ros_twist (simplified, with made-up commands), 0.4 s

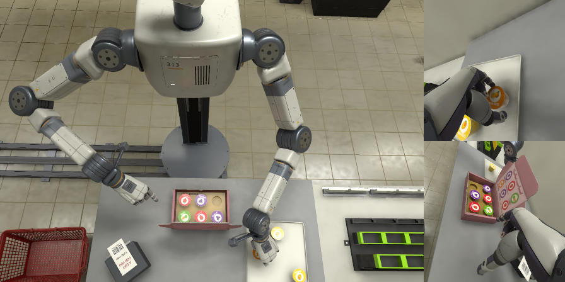R 410 -193 963, 0 0 -100, 50 87 0, 72, tips 15 -12 123, 15 106 124, 6 44 75, -10 40 66, -21 39 60. L 634 241 837, -1 0 -100, -88 -47 1, 38, tips 15 -10 125, 15 -83 126, 6 -44 74, -10 -40 66, -22 -39 59. Base. Camera 635 17 1987, -38 5 -92, 4 100 4

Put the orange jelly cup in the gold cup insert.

right_twist: {linear: {x: 0.000, y: 0.000, z: 0.000}, angular: {x: 0.00, y: 0.00, z: 0.00}}
right_gripper: {position: 0.072}
right_thumb: {thumb_x: 0.000, thumb_y: 0.000, thumb_z: 0.000}
right_index: {index_x: 0.000, index_y: 0.000, index_z: 0.000}
right_middle: {middle_x: 0.000, middle_y: 0.000, middle_z: 0.000}
right_ring: {ring_x: 0.000, ring_y: 0.000, ring_z: 0.000}
right_little: {little_x: 0.000, little_y: 0.000, little_z: 0.000}
left_twist: {linear: {x: 0.001, y: 0.000, z: 0.000}, angular: {x: 0.00, y: 0.00, z: 0.00}}
left_gripper: {position: 0.031}
left_thumb: {thumb_x: 0.000, thumb_y: -0.010, thumb_z: 0.000}
left_index: {index_x: 0.000, index_y: 0.010, index_z: 0.000}
left_middle: {middle_x: 0.000, middle_y: 0.000, middle_z: 0.000}
left_ring: {ring_x: 0.000, ring_y: 0.000, ring_z: 0.000}
left_little: {little_x: 0.000, little_y: 0.000, little_z: 0.000}
cmd_vel: {linear: {x: 0.000, y: 0.000}, angular: {z: 0.000}}
